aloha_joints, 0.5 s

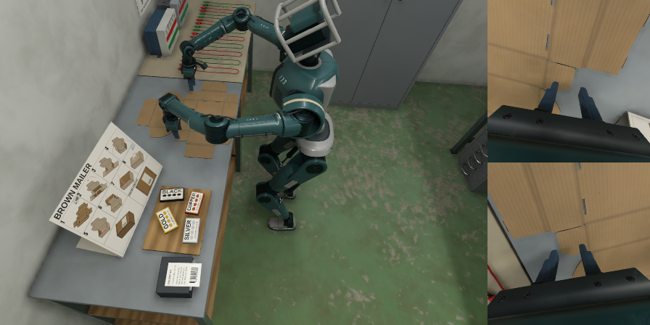R joints 102 30 -120 68 -65 69 -150, 577 -212 916, 0 10 -100, 0 100 10, 40. L joints 96 21 -108 65 -74 74 -139, 578 122 920, 0 -10 -100, -1 100 -10, 40. Torso joints 389. Base. Camera 186 1009 1965, 5 -58 -81, -100 -10 0
[1.669, 0.370, -1.887, 1.137, -1.292, 1.289, -2.423, 0.36, 1.776, 0.521, -2.102, 1.181, -1.139, 1.205, -2.616, 0.37, 0.389, 0.000, 0.000, 0.000]

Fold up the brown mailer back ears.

[1.595, 0.351, -1.905, 1.124, -1.330, 1.219, -2.411, 0.36, 1.697, 0.518, -2.109, 1.163, -1.171, 1.137, -2.624, 0.37, 0.389, 0.000, 0.000, 0.000]
